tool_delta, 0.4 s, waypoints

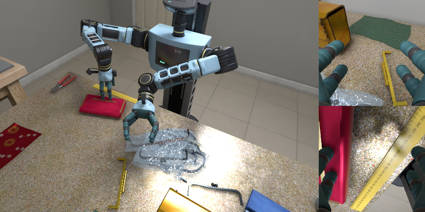R -229 688 841, 2 100 -1, -3 1 100, 97, tips 19 -56 131, 19 58 131, -19 58 131, -19 -59 131. L -38 561 444, -10 31 -95, -99 0 11, 70, tips 19 43 131, 19 -43 131, -19 -43 131, -19 43 131. Camera 738, 4 68 73, 100 -5 0

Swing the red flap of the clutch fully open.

R514493502499507472504t500495500i500501500m500501500r500500500 L500500500500500500499t500500500i500500500m500500500r500500501
